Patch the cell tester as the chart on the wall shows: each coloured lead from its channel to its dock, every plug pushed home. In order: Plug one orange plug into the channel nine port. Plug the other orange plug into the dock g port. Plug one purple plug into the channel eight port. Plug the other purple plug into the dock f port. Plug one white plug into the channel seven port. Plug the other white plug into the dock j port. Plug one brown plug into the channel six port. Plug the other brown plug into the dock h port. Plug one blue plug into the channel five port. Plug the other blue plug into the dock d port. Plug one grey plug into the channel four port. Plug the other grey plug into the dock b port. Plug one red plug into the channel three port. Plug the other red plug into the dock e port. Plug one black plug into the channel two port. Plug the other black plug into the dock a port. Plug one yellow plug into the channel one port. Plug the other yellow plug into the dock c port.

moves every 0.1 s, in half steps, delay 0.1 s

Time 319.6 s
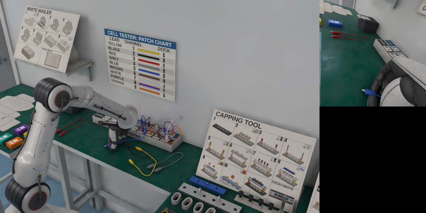C529 R437743587477597494478500597000t524551653i526580655m509561600r486557589l470556580e412620494

R499488499t501503499i501497499m500500496r500501496l501501497
R500476497m500500496r500501496l500501497
R500466497m500500496r499501496l500501497
R501462499m500500496r499501496l500501497
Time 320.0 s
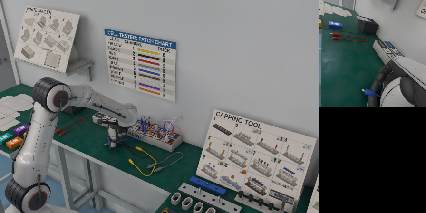C529 R437739587477597494478500597000t524551654i526580656m509562594r486558584l470558576e411620493

R500466500
R499480499i500496498m500502498r500502498l500501498
R499492499
hold
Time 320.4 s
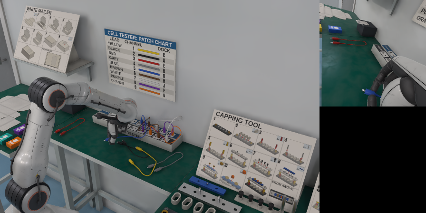C529 R437734587477597495478500598000t524551654i526580656m509563590r486559580l469559573e409618491

Rt501504499m500501499r499502499
R499496499t501505499
R496478499504498490500i501495498
R493458502508496477500t501506498i501494498
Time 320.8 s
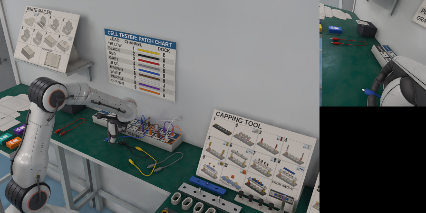C529 R437733587478597495478500597000t525551654i526580656m509564589r485561580l469560572e409618491

R489448506510494463500t501507497i501493497
R489452509512494451500t501508496i501492496
R492460514515492446500t501510496i502491495
R496468519513492444500t502511496i502490495
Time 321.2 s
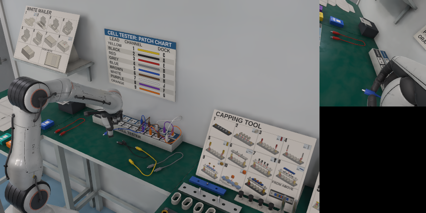C529 R437723590508600503473499596000t524551654i526580656m509564589r485561579l469560572e398613481

R501476523515492446500t502512495i502489494
R504482525518492448500t502513494i502487493
R505486524515492454500
R505490521514492461500
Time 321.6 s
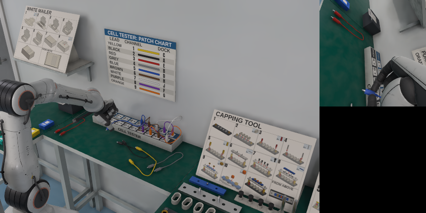C529 R439718596545588516467500595000t524552654i526580656m509564589r485561579l469560572e390611472

R506494520513492466500
R508496518510494468500
R509496519512494470500
R511498521513494468500
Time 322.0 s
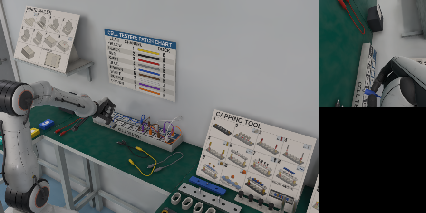C529 R442716601564573526463500593000t524552654i526579656m509564589r485561579l469560572e389611472

R519502526516494465500
R528510531516494463500
R540518537516494465500
R548522539512496473500
